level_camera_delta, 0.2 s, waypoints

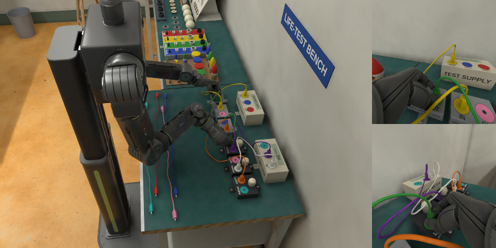R 187 1003 897, 60 75 28, 42 0 -91, 0, tips 18 30 104, 13 49 104, 6 37 53, -8 36 47, -18 35 43. L 154 1000 1172, 44 75 -49, -75 1 -66, 0, tips 14 -33 103, 14 -52 106, 5 -38 53, -9 -36 47, -18 -35 42. Base. Camera 1050, 0 71 70, 100 0 0

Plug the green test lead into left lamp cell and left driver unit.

R501500502500500501499t499504498i500496499m500500501r500500500l501499501 L500500499500500501500t500497499i500504498m500500500r500500500l501501501
